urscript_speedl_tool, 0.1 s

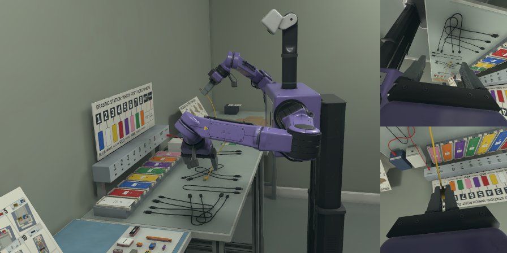R 60 292 1875, -65 73 19, -29 0 -96, 13. L 21 450 1247, 17 82 55, -96 0 29, 84. Base. Camera 691, -1 24 97, 100 5 0

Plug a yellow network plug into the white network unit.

speedl(in_tool([0.126, -0.241, 0.131, 0.02, 0.38, -0.02]), a=5) # right
rq_move(255) # right
speedl(in_tool([0.000, 0.000, 0.000, 0.00, 0.00, 0.00]), a=5) # left
rq_move(27) # left
set_base([0.000, 0.000, 0.00])
